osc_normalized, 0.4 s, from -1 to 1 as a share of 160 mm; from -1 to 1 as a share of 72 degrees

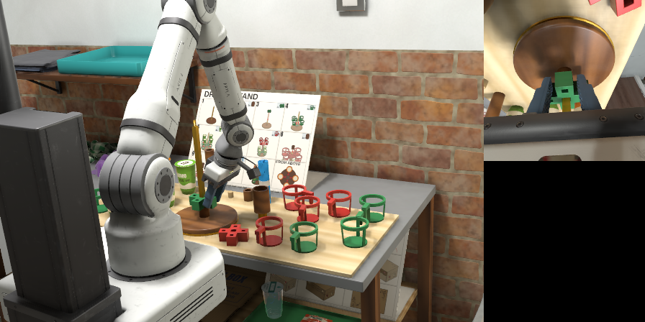R 495 167 79, -2 43 -90, -100 -4 0, 35. Camera -749 -794 714, 78 54 -32, 54 -84 -8

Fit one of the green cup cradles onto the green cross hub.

[0.010, -0.124, 0.106, -0.011, 0.001, -0.041, 0.37]
